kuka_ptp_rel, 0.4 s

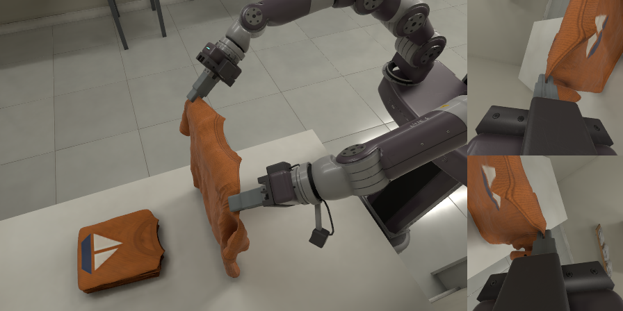R joints 5 46 2 57 -131 -30 52, 760 -164 1233, 78 31 -55, 61 -16 77, 2. L joints 1 50 -9 66 -134 -26 56, 758 133 1232, 78 -30 -55, -61 -16 -77, 3. Torso joints 783. Base. Camera 847 363 1732, -19 -55 -82, -94 33 0

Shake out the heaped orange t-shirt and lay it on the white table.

R: PTP_REL {A1 0.04, A2 -0.74, A3 0.31, A4 0.71, A5 0.45, A6 0.18, A7 -0.52}
R: GRIP(0.0)
L: PTP_REL {A1 0.03, A2 -0.43, A3 0.12, A4 0.55, A5 0.40, A6 0.16, A7 -0.46}
L: GRIP(1.8)
